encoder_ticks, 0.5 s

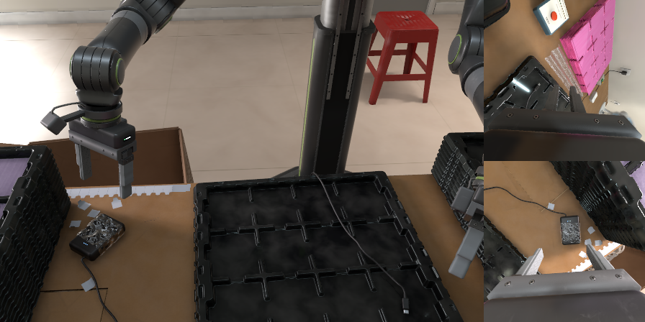R joints 12 51 80 44 -84 28, 489 -572 141, 17 -12 -98, -55 -83 0, 86. L joints 38 -10 58 18 -53 57, 702 -16 135, 55 -46 -69, 53 -45 72, 20. Torso joints 786. Camera 1065 -353 665, -76 4 -65, 5 100 0
2185,2627,2953,2550,1087,2369,86,2477,1937,2703,2252,1444,2699,20,786

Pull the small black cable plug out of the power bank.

done
